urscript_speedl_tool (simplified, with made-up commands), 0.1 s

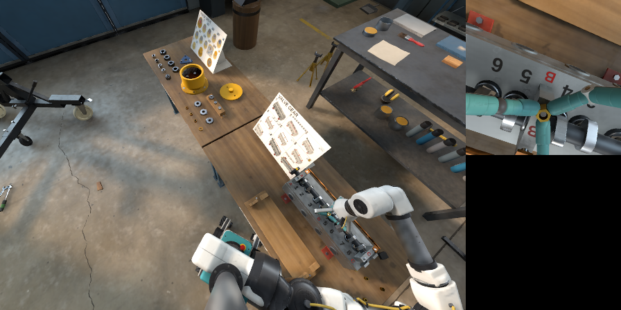R 417 840 108, 0 100 1, -41 -1 91, 9, tips 0 -10 166, 9 6 167, -10 5 167. Base. Camera 1007, -1 90 44, 100 1 0

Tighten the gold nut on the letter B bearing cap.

speedl(in_tool([0.004, -0.006, -0.009, -0.01, 0.03, -0.51]), a=5)
rq_move(255)
set_thumb([0.000, -0.038, 0.019])
set_index([0.042, 0.028, 0.030])
set_middle([-0.057, 0.014, 0.020])
set_base([0.000, 0.000, 0.00])
